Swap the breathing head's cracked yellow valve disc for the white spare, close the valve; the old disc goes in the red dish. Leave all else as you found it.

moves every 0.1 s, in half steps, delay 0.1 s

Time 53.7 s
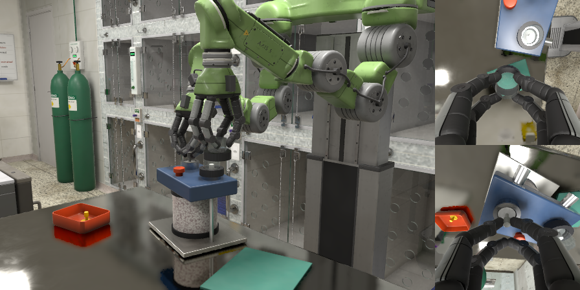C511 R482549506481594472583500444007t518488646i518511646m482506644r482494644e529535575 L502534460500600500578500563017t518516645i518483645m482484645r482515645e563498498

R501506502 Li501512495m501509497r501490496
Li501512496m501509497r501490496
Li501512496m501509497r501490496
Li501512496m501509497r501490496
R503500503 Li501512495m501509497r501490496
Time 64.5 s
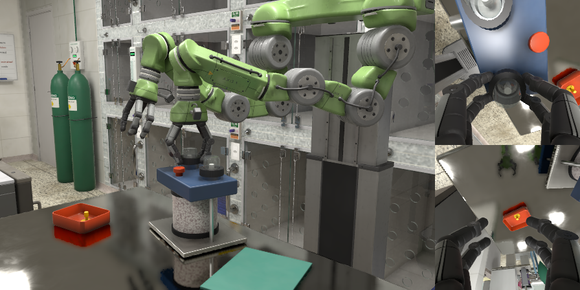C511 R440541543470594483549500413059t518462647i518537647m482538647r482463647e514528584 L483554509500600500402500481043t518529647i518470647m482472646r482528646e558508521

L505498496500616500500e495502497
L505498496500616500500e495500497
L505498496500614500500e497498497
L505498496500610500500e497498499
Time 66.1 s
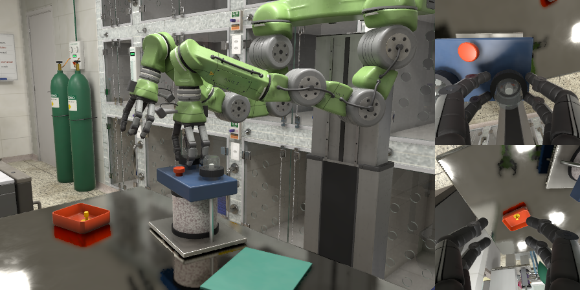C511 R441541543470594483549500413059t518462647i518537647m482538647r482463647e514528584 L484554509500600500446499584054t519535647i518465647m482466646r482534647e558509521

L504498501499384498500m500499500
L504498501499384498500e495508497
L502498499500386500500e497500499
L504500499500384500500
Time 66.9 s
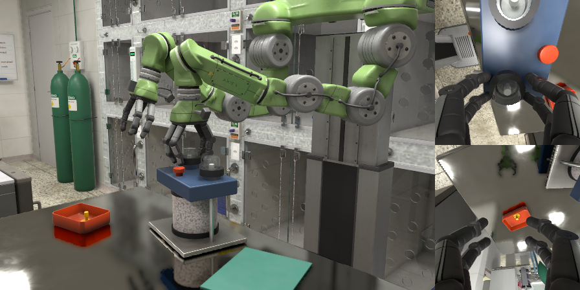C511 R441541543470594483549500413059t518462647i518537647m482538647r482463647e514528584 L484554509500600500422500438054t519535647i518465647m482465646r482535647e557513521

L504498499500386500500e496500499
L504500499500384500500e497500499
L504498499500384500500e496500499
L504498501500384500500e496498499
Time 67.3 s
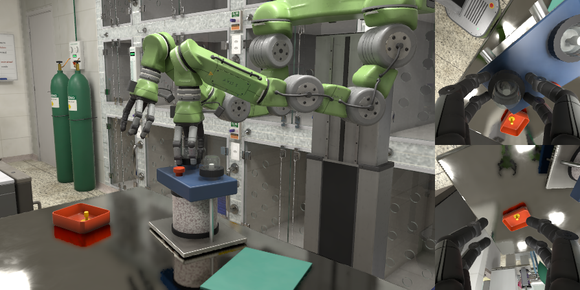C511 R441541543470594483549500413059t518462647i518537647m482538647r482463647e514528584 L484554509500600500493500400054t519535647i518465647m482465646r482535647e557513521

L504498501500384500500e496500499
L503498501500384500500e497498499
L503500501500384500500e497500499
L504498499500386500500e497500499
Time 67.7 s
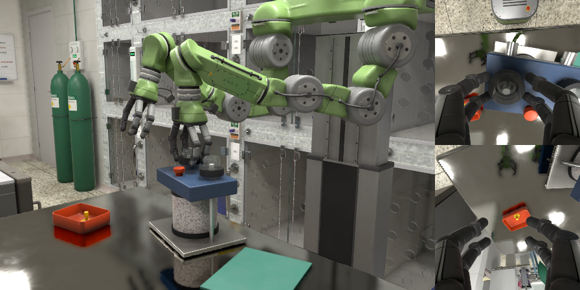C511 R441541543470594483549500413059t518462647i518537647m482538647r482463647e514528584 L484554509500600500569500428054t519535647i518465647m482465646r482535647e557513521

L504498499500384500500e497500499
L504498499500384500500e497498499
L504498501500388500500e497500499
L504498501500394500500t500498500i500502500m500501501r500498500e499500498
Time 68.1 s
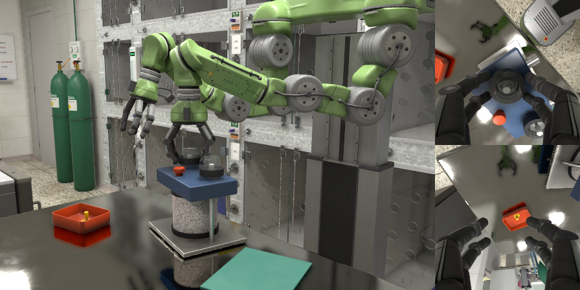C511 R441541543470594483549500413059t518462647i518537647m482538647r482463647e514528584 L484554509500600500600500502054t519535647i518465647m482465646r482535647e557513521

L502498499500426500500t500495500i500505500m500504501r500495500
L502498499500468500500t500495500i500505500m500505500r500495500
L504500501501492502500t500495500i500505500m500505500r500495500
L504500501t500499500i500501500m500506500r500495500
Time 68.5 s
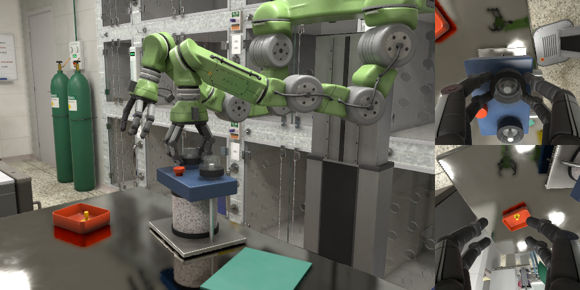C511 R441541543470594483549500413059t518462647i518537647m482538647r482463647e514528584 L484553509500600500590500544047t519531647i518469647m482469647r482531647e557513521

Lt500499500i500502500m500501500r500499500
Lt500495498i500509498m500506498r500493498
Lt500490498i500515497m500512497r500488497
Lt500488497i500517496m500515496r500485496
L504498499500516500500r500485496
L504498501500554500500i500516496
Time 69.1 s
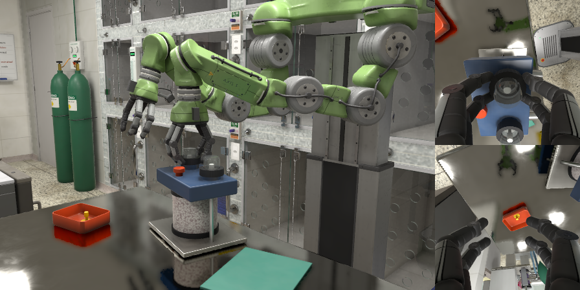C511 R441541543470594483549500413059t518462647i518537647m482538647r482463647e514528584 L484554509500600501590500544043t519529646i518470647m482472646r482528646e557513521

L504498501500590500500
L504498501500608500500
L504498501500614500500
L504498501501616502500
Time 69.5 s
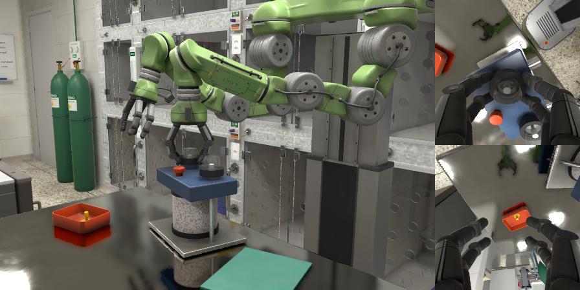C511 R440541543470594483549500413059t518462647i518537647m482538647r482463647e514528584 L484554509500600501600500491043t519529646i518470647m482472646r482528646e558511521

L504498501501616502500e500492500
L506498500498616501500e497500499
L506498500498616501500e496502499
L506498500500616500500
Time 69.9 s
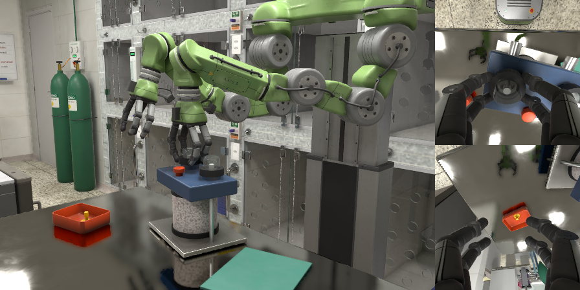C511 R440541543470594483549500413059t518462647i518537647m482538647r482463647e514528584 L483554509500600500560500420042t519529646i518470647m482472646r482528646e558509521

L506498498500616500500e497498499
L506498498500616500500
L506498498500616500500
L506498498501616502500
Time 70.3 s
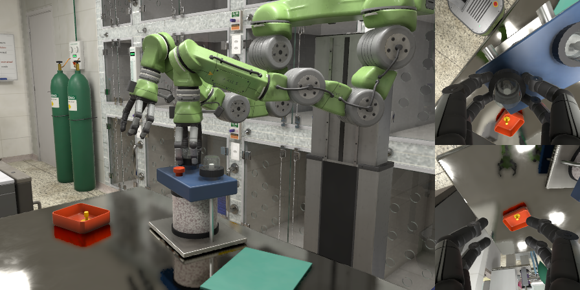C511 R440541543470594483548500413059t518462647i518537647m482538647r482463647e514528584 L483554509500600500481500402042t519529646i518470647m482472646r482528646e558508521

L508498497501616502500
L508498497500616500500
L505498496498614501500
L505498496501614502500
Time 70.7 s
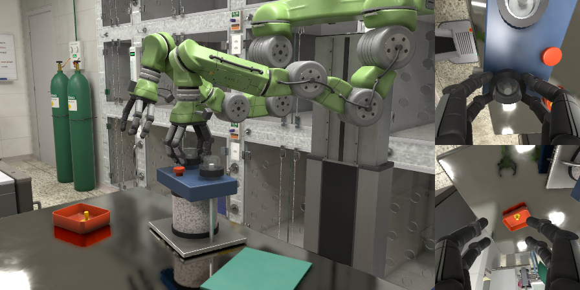C511 R440541543470594483549500413059t518462647i518537647m482538647r482463647e514528584 L483554509500600500414501448042t519529646i518470647m482472646r482528646e559503521

L505498496501616502500
L505498496500616500500
L505498496498616501500
L504498494499616503500
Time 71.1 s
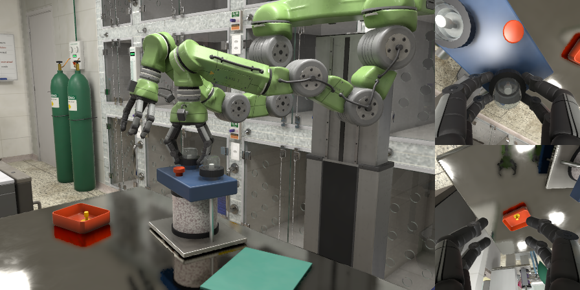C511 R441541543470594483549500413059t518462647i518537647m482538647r482463647e514528583 L484554509500600500404500528042t519529646i518470647m482472646r482528646e559503521

L504498494501614502500
L503498495500610500500
L503498497500592500500t500494499i500510498m500508498r500491498
L503498497500552500500t500499500i500502500m500501500r500498500
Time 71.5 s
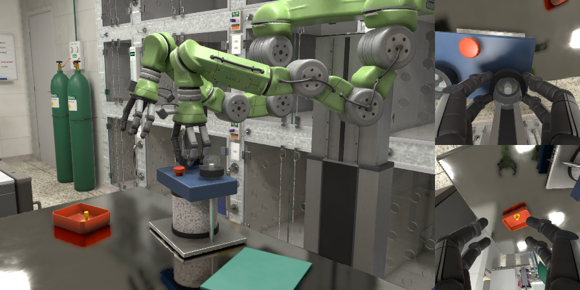C511 R441541543470594483549500413059t518462647i518537647m482538647r482463647e514528583 L484554509500600500455500589042t519529646i518471647m482472646r482528646e560503521

L503498497500518500500t500501500i500499500m500499500r500501500
Lt500501500i500498500m500498500r500501500
Lt500501500i500498500m500497500r500501500
Lt500502500i500497500m500497500r500501500
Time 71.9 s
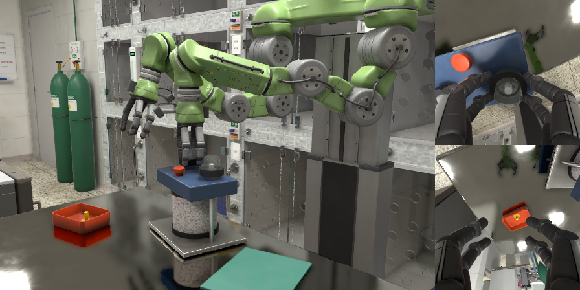C511 R441541543470594483549500413059t518462647i518537647m482538647r482463647e514528583 L484554509500600500478500597047t519532647i518469647m482471646r482531647e559503521

Lt500503500i500496500m500496500r500503500
Re497498499 L502500499501490502500t500503499r500503499e497512499
L502500499500454500500t500501499r500503499
L504498501500416500500
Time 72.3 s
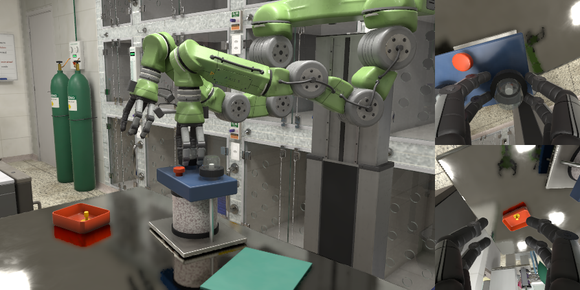C511 R441541543470594483549500413059t518462647i518537647m482538647r482463647e514528584 L484554509500600500472500596053t519535646i518465647m482467646r482534646e559504521

L503496501500394500500m500499500
L503500501500386500500t500500501m500498500
L504500501500384500500r500500501
L504500501500384500500t499500501
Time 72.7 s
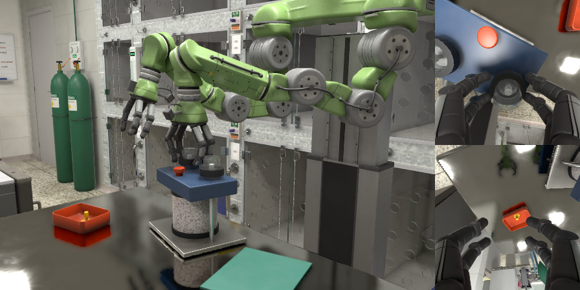C511 R441541543470594483549500413059t518462647i518537647m482538647r482463647e514528584 L484554509500600500413500550053t519535646i518465647m482466646r482535646e558508521

L504498501499386498500
L504498499499384498500e493510498
L502498499500384500500
L503500501500384500500e497504499
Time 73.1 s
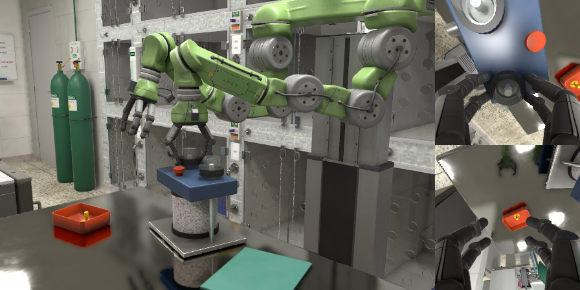C511 R441541543470594483549500413059t518462647i518537647m482538647r482463647e514528584 L484554509500600500405500469053t518534647i518465647m482465646r482535647e557513521

L504500501500386500500e496498499
L504498501500384500500e497494499
R504498501 L504498499500384500500e496498499
L502498499500384500500e496498499
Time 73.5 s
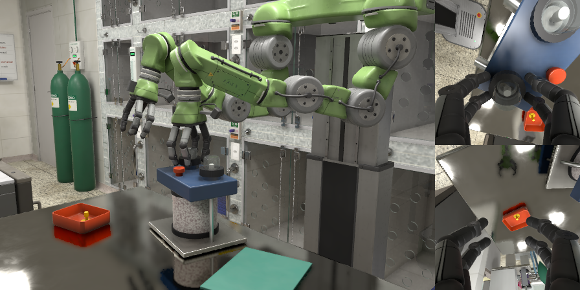C511 R441541543470594483549500413059t518462647i518537647m482538647r482463647e514528584 L484554509500600500459500409053t518534647i518465647m482465646r482535647e557513521

L504500499500384500500e496500499
L504498501500384500500e497500499
L504498501500384500500e496500499
L503498501500386500500e497498499
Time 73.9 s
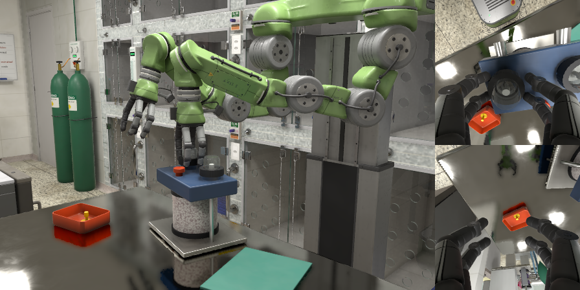C511 R441541543470594483549500413059t518462647i518537647m482538647r482463647e514528584 L484554509500600500540500408053t518534647i518465647m482465646r482535647e557513521

L504498499500384500500e497498497
L504498499500384500500e497502497
L504498501500384500500e497502499
L503498501500386500500e497498499
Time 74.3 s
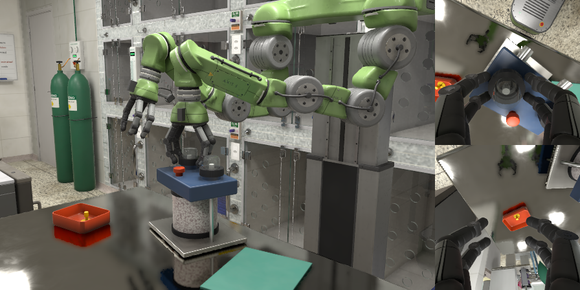C511 R441541543470594483549500413059t518462647i518537647m482538647r482463647e514528584 L484554509500600500595500468053t518534647i518465647m482465646r482535647e557513521

L502498499500388500500e497498499
L504500499500402500500t500496500i500504500m500503500r500496500
L504498501500440500500t500494500i500505500m500505500r500495500
L504498501500476500500t500494500i500505500r500495500e497502499
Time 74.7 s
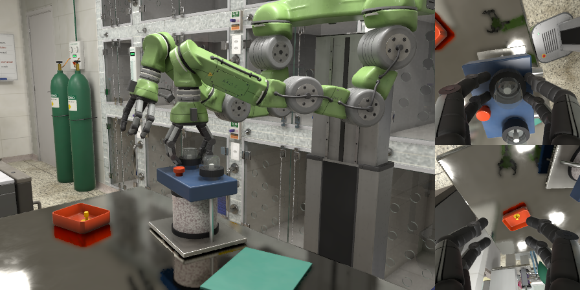C511 R441541543470594483549500413059t518462647i518537647m482538647r482463647e514528584 L484554509500600500592500540050t518533647i518466647m482466646r482533647e557514521

Lt500499500i500505500m500505500r500494500
Li500501500m500505500r500495500
Lm500505500
Lt500494498i500506498m500504499r500495498
L504500499501510502500t500489497i500512497m500509498r500489497
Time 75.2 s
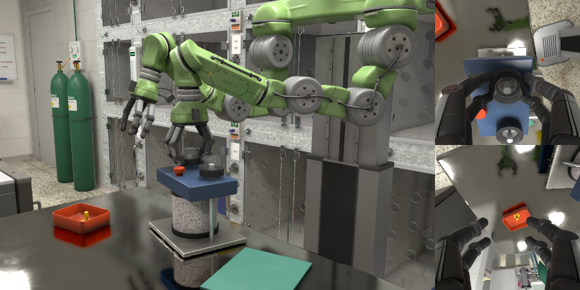C511 R441541543470594483549500413059t518462647i518537647m482538647r482463647e514528584 L484554509500600500590500544047t518532647i518469647m482471647r482529647e557514521

L504500499501546502500t500486497i500517496m500514496r500483495
L502498499500584500500m500514496
L502498499500606500500t500488497r500485496
L503498501500614500500
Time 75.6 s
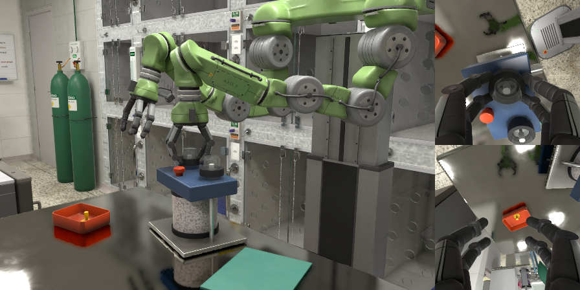C511 R441541543470594483549500413059t518462647i518537647m482538647r482463647e514528584 L484554509500600500599500515043t518529647i518470646m482472646r482527646e557513521

L504498501501616502500
L504498501501616502500e500490500
L504498501500616500500e497498499
L504498501500616500500
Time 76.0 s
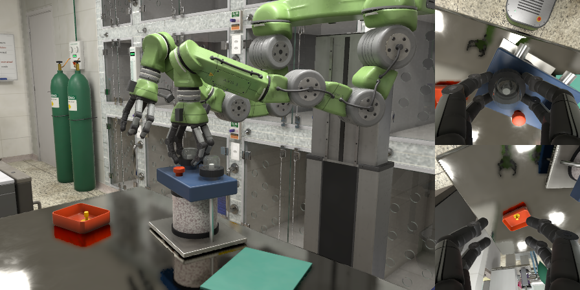C511 R440541543470594483549500413059t518462647i518537647m482538647r482463647e514528584 L484554509500600501578500437043t519529646i518470647m482472646r482527646e558509521

L504498501500616500500e497496499
L506498500500614500500e497500499
L506498500500614500500e497504499
L506498500500616500500e497500499
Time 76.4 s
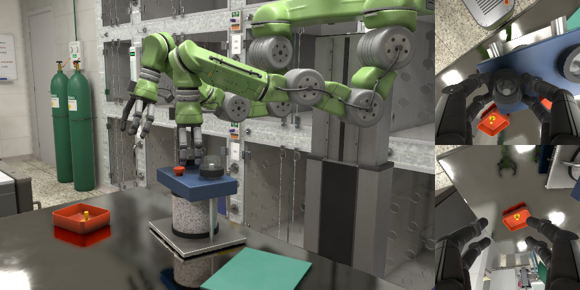C511 R440541543470594483549500413059t518462647i518537647m482538647r482463647e514528584 L483554509500600500506500400043t519529646i518470647m482471646r482527646e558509521

L508498499501616502500e497498499
L508498497501616502500e499500498
L508498497500616500500e497502499
L508498497500616500500e496500499
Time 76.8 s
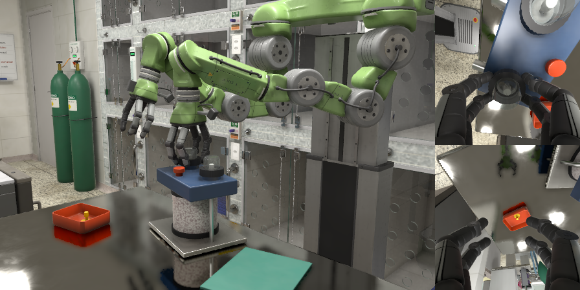C511 R440541543470594483549500413059t518462647i518537647m482538647r482463647e514528584 L483554509500600500430500429043t519529646i518470647m482471646r482527646e558509521

L507498496500616500500e497498499
L507498496501616502500e497500499
L507498496501614502500e497502499
L505498496500614500500e497500499
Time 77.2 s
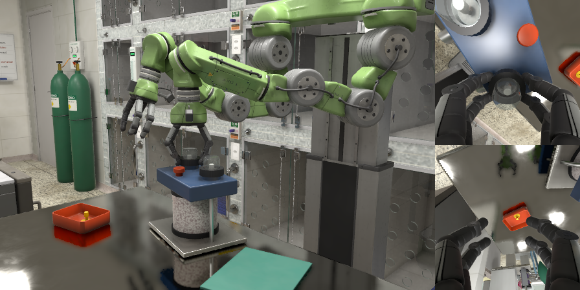C511 R441541543470594483549500413059t518462647i518537647m482538647r482463647e514528584 L483554510500600500400500504043t519529646i518470647m482472646r482527646e558509521

L504498494500616500500e496498499
L504498494500616500500e497498499
L504498494501610502500e499500498
L503498495501598502500t500492498i500511497m500510497r500489497e497500499
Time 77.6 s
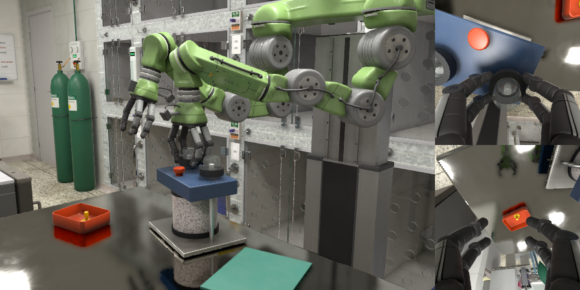C511 R441541543470594483549500413059t518462647i518537647m482538647r482463647e514528584 L484555509500600500436500577043t519529646i518470647m482472646r482528646e558509521

L503498495500562500500t500498499i500503499m500503499r500497499
L503498495498524501500t500501500i500499500m500499500r500501500
Lt500501500i500498500m500498500r500501500
Lt500501500i500498500m500497500r500501500
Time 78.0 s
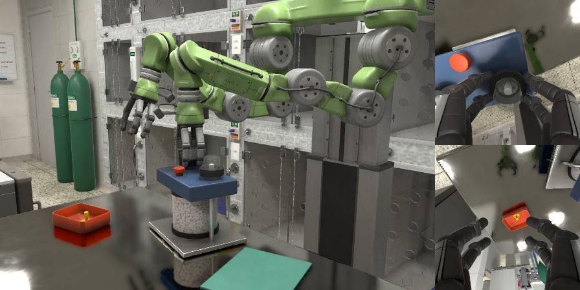C511 R441541543470594483549500413059t518462647i518537647m482538647r482463647e514528584 L484555509500600500478500597046t519531646i518470646m482472646r482530646e558509521

Lt500501500i500497500m500497500r500501500
Lt500503500i500496500m500495500r500503500
L504498499500490500500t500503500r500503500
L502498499500454500500t500502500m500498500
